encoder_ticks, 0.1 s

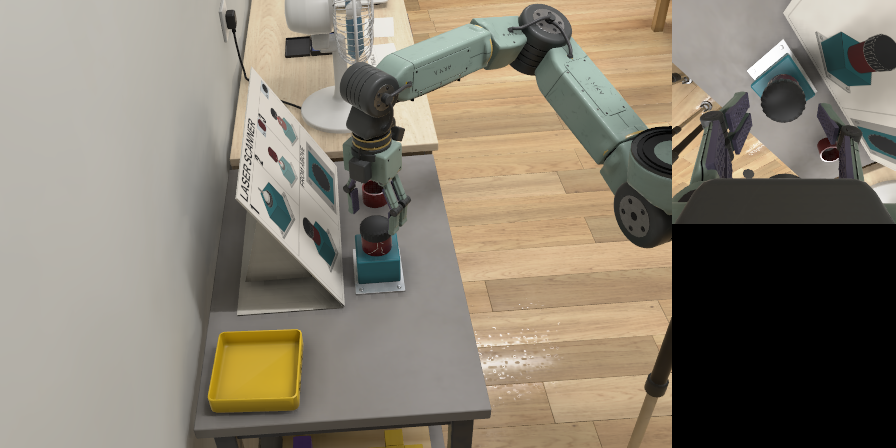R joints 54 113 -79 105 -65 94 165, 684 29 139, 0 0 -100, 94 -35 0, 78. Torso joints 578. Base. Camera 438 976 954, 24 -72 -65, -96 -26 -7
2658,3337,1150,3239,1311,3117,3920,78,578,0,0,2048

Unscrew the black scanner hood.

2658,3325,1132,3254,1297,3097,3931,78,578,0,0,2048
